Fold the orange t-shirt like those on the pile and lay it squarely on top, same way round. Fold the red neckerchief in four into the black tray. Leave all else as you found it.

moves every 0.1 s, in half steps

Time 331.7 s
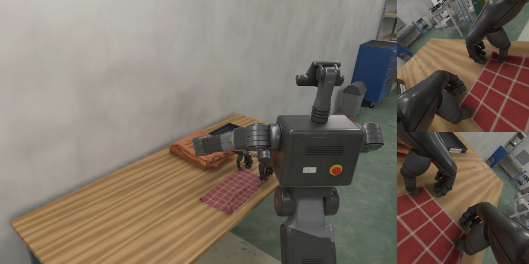C525 R595743619500600500543500590038t515521624i521574625m504573625r487574622l472576609e663692588 L571743640504599491406500466038t515480624i521427625m504428625r487426622l472424609e509673575

hold
Lm500496502
Lt500500501
Rt501501500i500498500m500497500r500497500l500497500 Lt500498500i500503500m500501501r500503500l500504500
R502506498t501507500i500493500m500492500r500491500l500492500 L498506496t500492500i500509500m500507500r500508500l500506500
R500506496t500510500i500489500m500490500r500494500l500490500 L494508496t500494500i500506500m500504500r500506500
R500506494500502500500t501509499i500497500m500499500r500496500l500496500 L492506494t501489498i500504499m500503499r500505500l500505500
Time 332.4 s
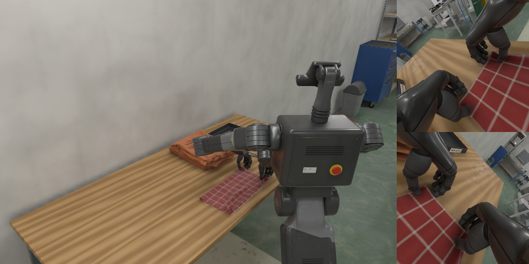C525 R594743618499600499543501590025t514525624i521566625m504565625r487567622l472567609e663692587 L570743640504599490406500466028t515475624i521433625m504431625r487432622l472430609e509673575

R502506494t501501500i500500501m500499500r500497500l500498500 L492506494t502476493i499510497m500507498r500505500l500505500
R502506494t501504500i500497500m500497500r500496500l500498500 L494506496t504465486i499517494m500511497
R502506494 L494504496t503470486i499517494l500503500
R500506492 L494504496t502481491i500512496m500508498r500504500l500504500
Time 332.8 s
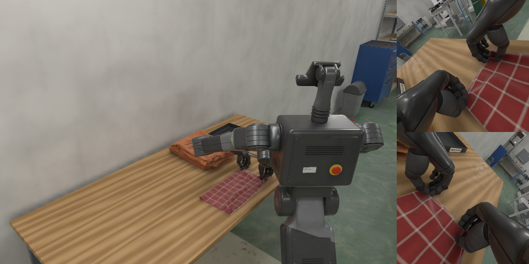C525 R594743617499600500544501590019t515529624i521563625m504563625r487563622l472565609e662693587 L569743639504599490406500466000t517454618i520441623m504439623r487436621l472435609e508673575

R500506492t501506499i500496499m500498499r500497500l501497500 L492506496t502485493r500505500l500504500
Rt502518494i500490497m500495498r500494500l501494500 Lt501488494i500512496m500505499r500505500l500504500
Rt503526490i499485495m500492497 Lt500492497i499511497m500504500r500505500l500504500
Rt502518493i499489496m500494498l500496500 Lt499498500i499508498m500502500
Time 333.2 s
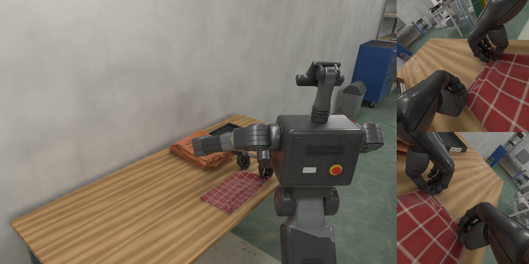C525 R594744616499600500544501590001t516541621i521557624m504558624r487558622l473560609e662693587 L569743639504599490406500466000t518453619i521440624m504442623r487442621l472440609e508673574

Rt501508497i499494498m500497499r500498500l500498500 Lt498502502i500506499m500501501r500503500l501503500
Rt501503499i500496499m500498500r500498500l500498500 Lt498504503i500504500r500502500
Rt500500501i500498500m500499500 Lt498506503i500503500m500500501
Rt500498501i500499500r500498500l500498500 Lt499506502r500502500l500502500
Rt500497502i500499501m500500501 Lt499505502r500502500
Rt500496502i500500501r500498500 Lt499505501i500501500m500500501
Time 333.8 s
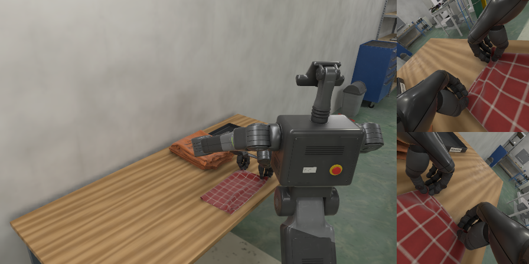C525 R594744617499600500544500590003t516539622i521557624m504558625r487555622l473556609e662693587 L569743639504599490406500466002t516459622i521442625m504442624r487446621l473444609e508673574

Rt500496502l500499500
Rm500499500r500498500l500498500 Lt499505501i500499500
Lt499504502
hold
Rt499496501 Lt499504501
hold
Rt500506498i500495498m500497499 Lt500495498i500505499m500502500l500501500
